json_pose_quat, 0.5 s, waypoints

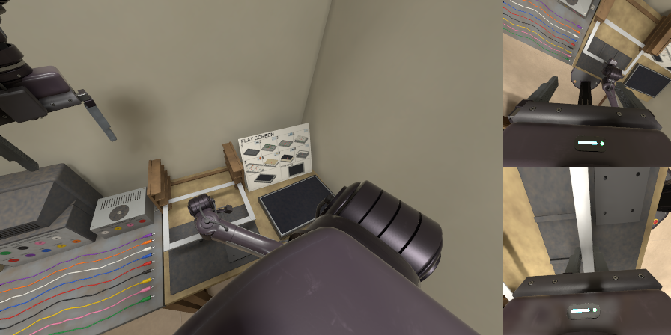R 435 -126 81, 0 0 -100, -93 38 0, 22. L 512 25 579, 0 0 -100, 0 -100 0, 110. Base. Head -43 47. Camera 114 -55 781, 50 -46 -73, -68 -73 0
{"right": {"position": [0.435, -0.126, 0.081], "rotation": [0.001, 0.558, -0.830, 0.002], "gripper": 0.022}, "left": {"position": [0.512, 0.025, 0.579], "rotation": [0.001, -1.000, 0.000, 0.001], "gripper": 0.110}, "base": [0.000, 0.000, 0.000], "head": [-0.748, 0.821]}

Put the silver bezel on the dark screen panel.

{"right": {"position": [0.349, -0.170, 0.091], "rotation": [0.002, 0.558, -0.830, 0.003], "gripper": 0.000}, "left": {"rotation": [0.001, -1.000, 0.000, 0.000]}, "head": [-0.746, 0.821]}
